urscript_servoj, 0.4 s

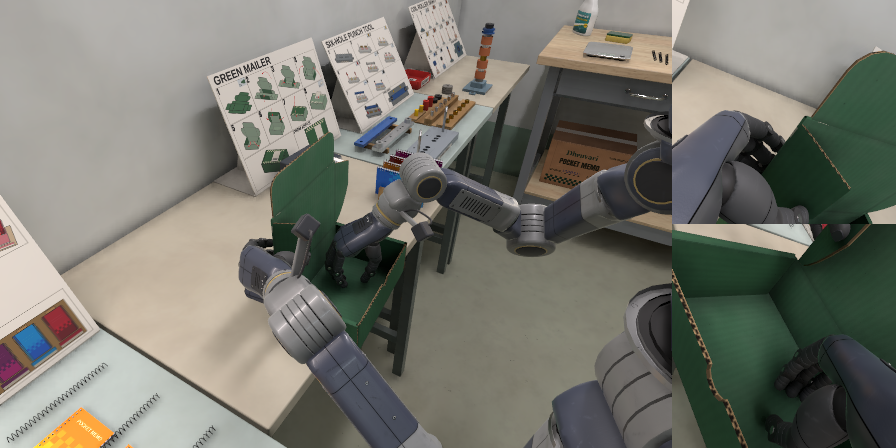R joints 26 42 -55 99 37 -81 1, 504 -43 817, 1 0 -100, 76 65 1, 26, tips 14 27 123, 21 68 125, 4 68 125, -13 70 121, -28 72 109. L joints 26 28 -26 103 46 -63 48, 570 79 943, 22 -88 -42, -97 -24 0, 38, tips 13 -13 124, 21 -76 125, 4 -58 126, -12 -59 122, -28 -59 109. Torso joints 475. Base. Camera 211 514 1402, 42 -69 -59, -86 -52 0
servoj([0.4584, 0.7248, -0.9654, 1.7204, 0.6500, -1.4189, 0.0244]) # right
rq_move(187) # right
set_thumb([0.014, 0.027, 0.123]) # right
set_index([0.021, 0.068, 0.125]) # right
set_middle([0.004, 0.068, 0.125]) # right
set_ring([-0.013, 0.070, 0.121]) # right
set_little([-0.028, 0.072, 0.109]) # right
servoj([0.4452, 0.4815, -0.4512, 1.7942, 0.8069, -1.1040, 0.8337]) # left
rq_move(153) # left
set_thumb([0.013, -0.013, 0.124]) # left
set_index([0.021, -0.076, 0.125]) # left
set_middle([0.004, -0.058, 0.126]) # left
set_ring([-0.012, -0.059, 0.122]) # left
set_little([-0.028, -0.059, 0.109]) # left
set_torso([0.475])
set_base([0.000, 0.000, 0.0000])

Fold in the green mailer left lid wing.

servoj([0.4626, 0.7091, -0.9769, 1.7079, 0.6407, -1.4077, 0.0143]) # right
rq_move(194) # right
set_thumb([0.015, 0.029, 0.123]) # right
set_index([0.020, 0.066, 0.125]) # right
servoj([0.4331, 0.4753, -0.4545, 1.8026, 0.7684, -1.0919, 0.8659]) # left
rq_move(197) # left
set_thumb([0.015, -0.027, 0.122]) # left
set_index([0.021, -0.071, 0.124]) # left
set_middle([0.004, -0.055, 0.124]) # left
set_ring([-0.012, -0.060, 0.121]) # left
set_little([-0.027, -0.063, 0.109]) # left
